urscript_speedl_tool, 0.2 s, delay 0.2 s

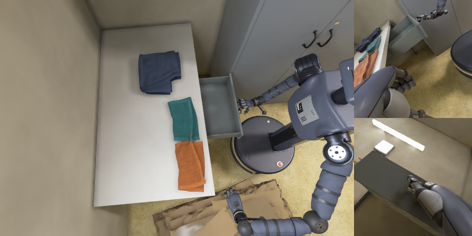R 409 1364 530, -87 36 -35, -33 -93 -14, 0, tips 64 96 79, 22 80 105, 5 84 111, -13 79 106, -32 69 91. L 301 1257 -58, -1 99 11, 13 11 -99, 52, tips 15 -13 125, 21 -80 125, 4 -81 126, -12 -81 121, -28 -83 110. Base. Camera 2025, -2 94 33, 100 2 0

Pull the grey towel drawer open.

speedl(in_tool([0.012, -0.011, -0.030, 0.00, 0.00, 0.00]), a=5) # right
rq_move(255) # right
set_thumb([0.000, 0.000, 0.000]) # right
set_index([0.005, 0.001, 0.000]) # right
set_middle([0.000, 0.000, 0.000]) # right
set_ring([0.000, 0.000, 0.000]) # right
set_little([0.000, 0.000, 0.000]) # right
speedl(in_tool([0.000, 0.000, 0.000, 0.00, 0.00, 0.00]), a=5) # left
rq_move(117) # left
set_thumb([0.000, 0.000, 0.000]) # left
set_index([0.000, 0.000, 0.000]) # left
set_middle([0.000, 0.000, 0.000]) # left
set_ring([0.000, 0.000, 0.000]) # left
set_little([0.000, 0.000, 0.000]) # left
set_base([0.000, 0.000, 0.00])
